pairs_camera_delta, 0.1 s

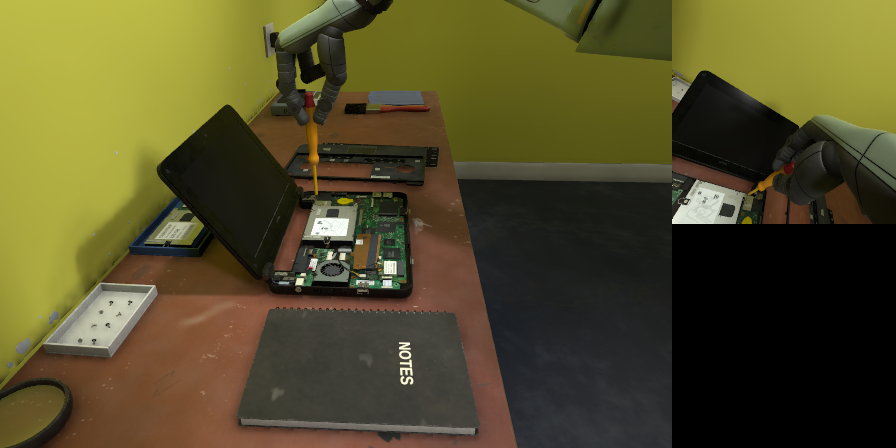R -34 -160 681, -1 84 54, -93 -20 30, 3, tips 20 45 148, 31 66 150, 7 69 150, -14 52 67. Camera 359, -4 -87 -49

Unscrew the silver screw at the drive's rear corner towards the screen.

position x=-1 y=+2 z=-1 rotation rx=+1.0 ry=+12.7 rz=+6.9 grip=-3 thumb thumb_x=+0 thumb_y=+16 thumb_z=-6 index index_x=-3 index_y=-9 index_z=-3 middle middle_x=+0 middle_y=-9 middle_z=-4 ring ring_x=+0 ring_y=+0 ring_z=+0
